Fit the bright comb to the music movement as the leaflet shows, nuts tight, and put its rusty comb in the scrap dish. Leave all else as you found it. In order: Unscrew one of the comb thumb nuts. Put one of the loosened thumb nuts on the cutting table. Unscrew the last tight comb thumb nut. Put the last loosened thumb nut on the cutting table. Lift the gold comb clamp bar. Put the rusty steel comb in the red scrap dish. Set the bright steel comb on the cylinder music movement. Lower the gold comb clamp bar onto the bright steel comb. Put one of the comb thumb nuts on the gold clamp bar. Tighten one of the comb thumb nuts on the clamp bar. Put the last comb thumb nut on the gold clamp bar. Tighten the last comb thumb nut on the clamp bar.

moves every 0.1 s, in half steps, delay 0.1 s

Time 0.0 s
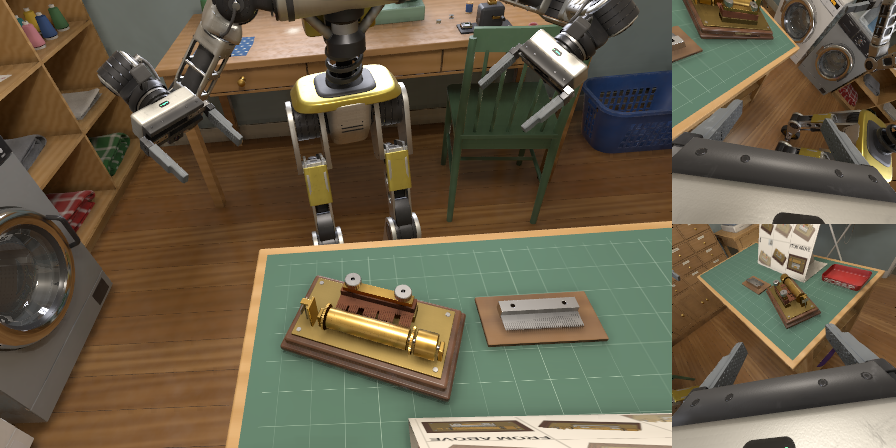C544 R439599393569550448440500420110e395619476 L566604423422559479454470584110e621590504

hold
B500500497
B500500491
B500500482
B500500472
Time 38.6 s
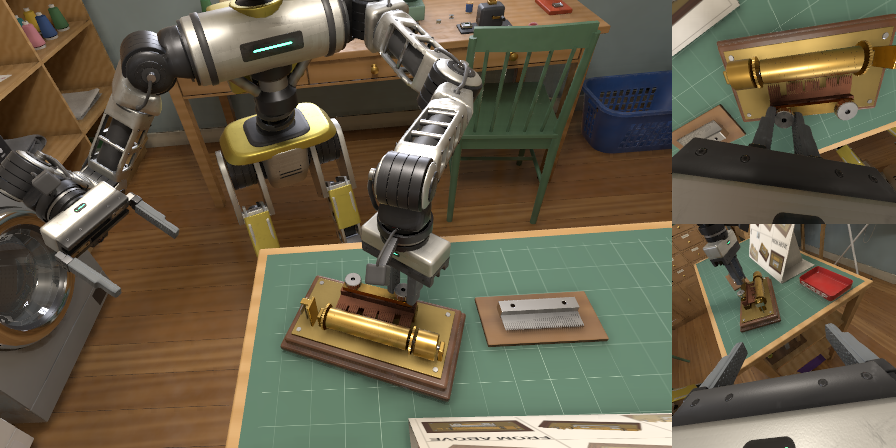C544 R420612349578550462457500410110e360631422 L513633344500600500419500558024e538587410

L499500498500392500500
L499500498498392501500
L499500498498392501500
L500500500500392500500e494512500
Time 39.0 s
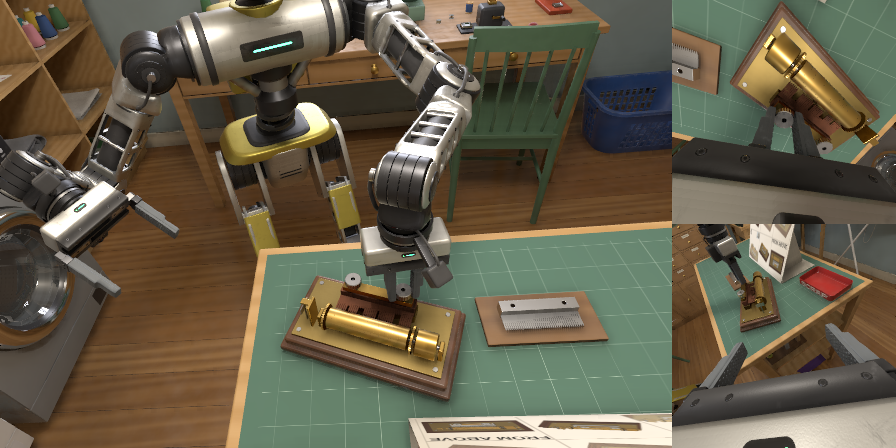C544 R420612349578550462457500410110e360631422 L513633344500600500402500479024e538589410

L500500500500398500500
L500496500500438500500
L500492500500480500500
hold
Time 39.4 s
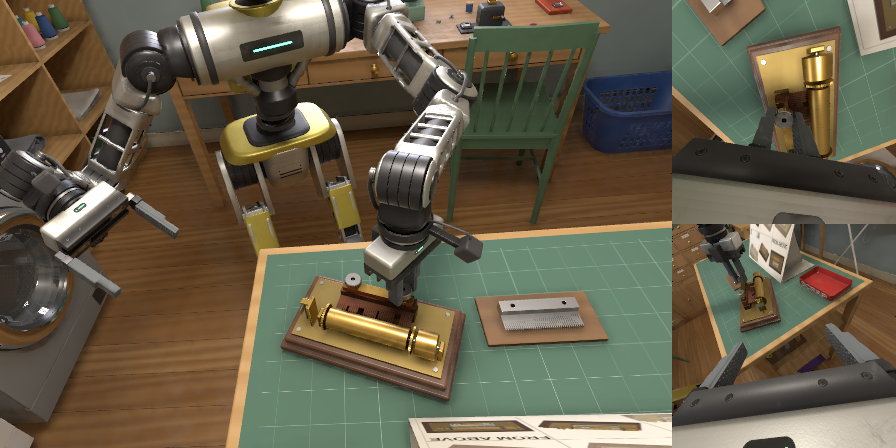C544 R420612349578550462457500410110e360631422 L513632344500600500431500428024e537590410

L500498500
hold
hold
L500492500
L500484500
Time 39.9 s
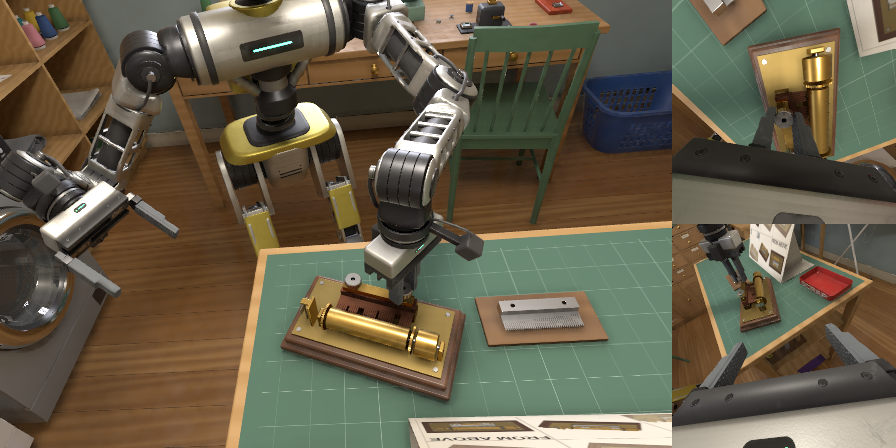C544 R420612349578550462457500410110e360631422 L513631344500600500431500428024e537590410

L500476506500512500500
L499474513500526500500
L500480526500548500500
L500490537500570500500e545486520
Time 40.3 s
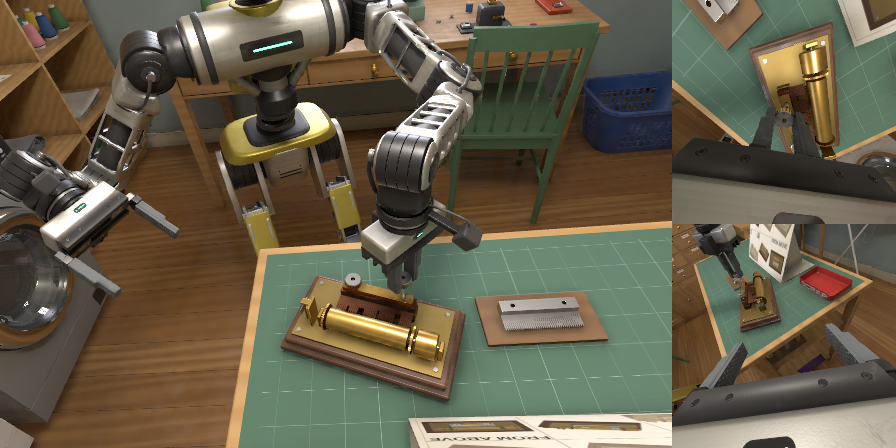C544 R420612349578550462457500410110e360631422 L513626347500600500417500444024e540588411

L500502546500586500500e553480523
L500508552502592499500e549496529
L500514552503594501500
L500522552503594501500
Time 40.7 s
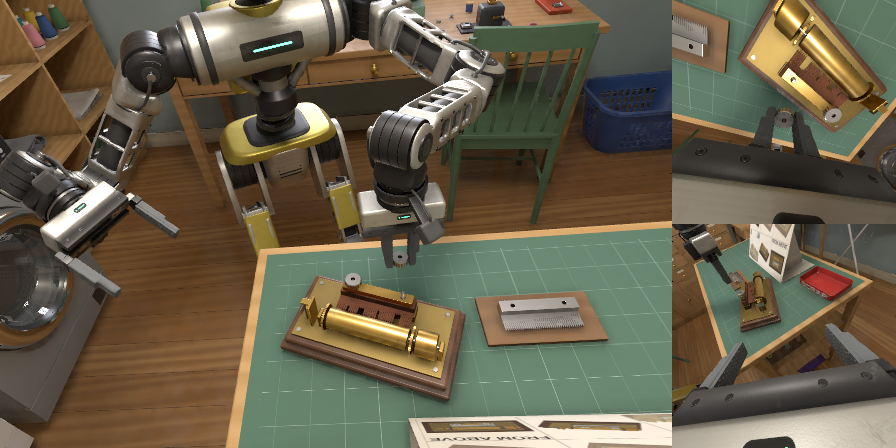C544 R420612349578550462457500410110e360631422 L513628357500600500400500510024e551587417

L501530548500594500500
L500538546500594500500
L499550539500592500500
L499560533500590500500
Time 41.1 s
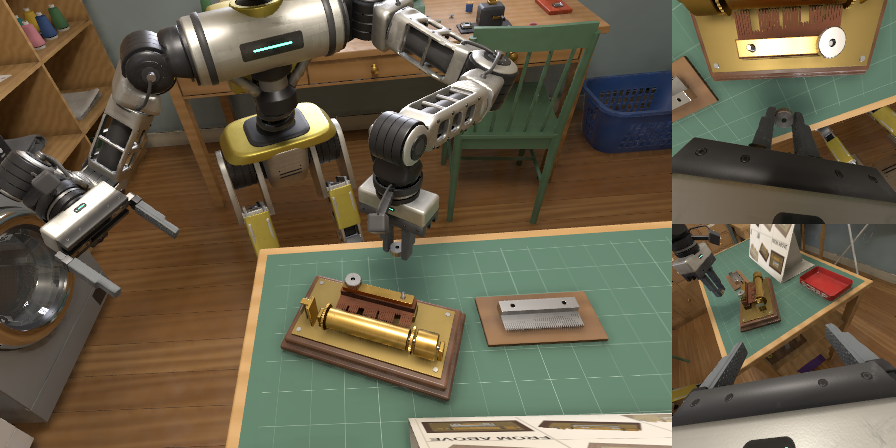C544 R420612349578550462457500410110e360631422 L513635366500600499425500567024e556590422

L499566524502578499500
L501566517502560499500
L499556509500536500500
L500542504501516502500
